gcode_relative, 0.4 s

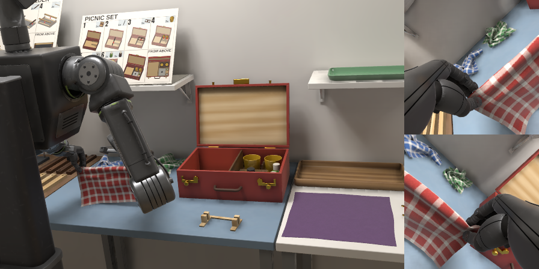R 348 -150 929, 17 0 -99, 99 -1 17, 0, tips 13 36 102, 19 45 105, 5 44 104, -8 36 47, -18 35 42. L 349 89 930, 17 0 -98, -98 1 -17, 0, tips 14 -35 103, 20 -47 106, 6 -45 105, -8 -36 47, -18 -35 43. Base. Camera -907 -795 1468, 91 31 -29, 29 -95 -8

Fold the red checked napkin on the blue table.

T1 G91 G1 X5.6 Y0.2 Z-1.3
T2 G91 G1 X5.6 Y0.0 Z-0.3
